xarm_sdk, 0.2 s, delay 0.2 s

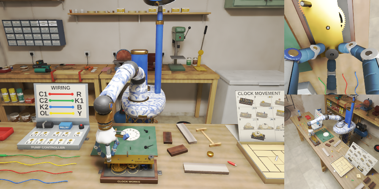R 682 -102 97, 0 0 -100, 74 -67 0, 29, tips 0 -22 147, 20 11 146, -20 11 146. Base. Camera 1315 72 651, -93 -3 -38, -3 100 0
arm.set_servo_cartesian([681.6, -102.4, 97.4, -180.0, -0.3, 47.7])
arm.set_gripper_position(173)
arm.move_thumb(0.0, -22.2, 146.8)
arm.move_index(19.7, 10.8, 146.4)
arm.move_middle(-19.6, 11.1, 146.3)
base.move(0.0, 0.0, 0.0)

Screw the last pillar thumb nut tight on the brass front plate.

arm.set_servo_cartesian([681.9, -104.3, 97.7, -180.0, -0.3, 47.5])
arm.set_gripper_position(96)
arm.move_thumb(0.0, -16.0, 145.5)
arm.move_index(11.2, 6.6, 144.7)
arm.move_middle(-11.4, 6.8, 145.0)
base.move(0.1, -0.1, 0.0)
